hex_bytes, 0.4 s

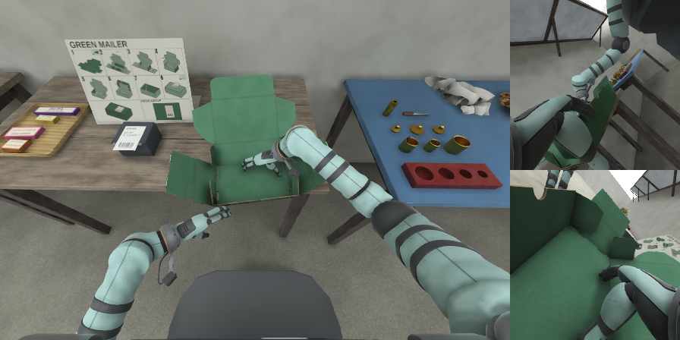R 23 555 361, -2 100 1, -98 -3 19, 81, tips 13 -23 96, 18 100 98, 4 102 98. L -105 523 169, 47 81 35, -66 59 -48, 81, tips 13 13 102, 18 -81 105, 3 -83 105. Base. Head 0 48. Camera 1340, 0 83 56, 100 0 0

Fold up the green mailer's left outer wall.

7AE80B7C480180083A0008008008008008008008017F18016EA6199697FD8258333B27FF7848127FF85E80680284D7FE800800800800800
